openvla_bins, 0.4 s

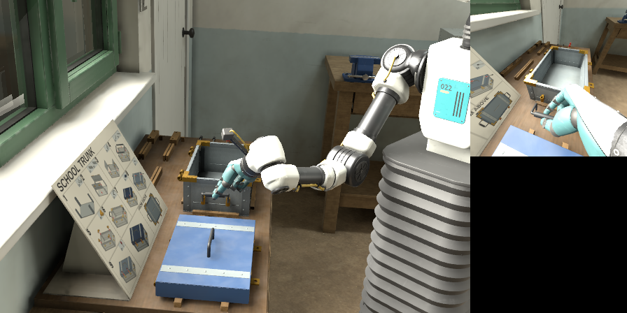R -49 96 1431, -61 75 27, 5 -31 95, 0, tips 15 34 125, 16 55 125, 7 44 66, -9 38 59, -20 38 54. Base. Camera 765, 4 -92 -38

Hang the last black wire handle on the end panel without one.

127 127 145 178 138 130 0 128 128 128 128 128 128 128 128 128 128 128 128 128 128 128 128 128 128
